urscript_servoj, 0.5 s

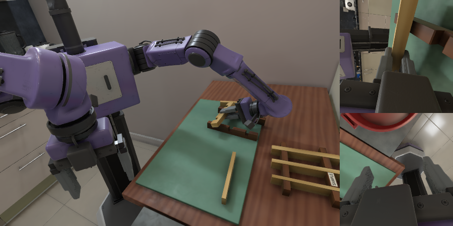R joints 133 12 51 79 111 91 -149, 536 -55 237, 0 1 -100, -21 -98 -1, 94. L joints 105 16 -34 72 59 -132 114, 311 466 62, -84 -38 -39, 35 16 -92, 18. Torso joints 705. Base. Camera 835 -24 520, -78 35 -52, 48 87 -14
servoj([2.3129, 0.2063, 0.8885, 1.3866, 1.9292, 1.5932, -2.5923]) # right
rq_move(0) # right
servoj([1.8385, 0.2821, -0.5908, 1.2513, 1.0241, -2.2994, 1.9898]) # left
rq_move(206) # left
set_torso([0.705])
set_base([0.000, 0.000, 0.0000])

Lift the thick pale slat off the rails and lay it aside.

servoj([1.7070, 0.3810, -0.4592, 1.0620, 1.2996, -2.7936, 2.4346]) # left
rq_move(255) # left
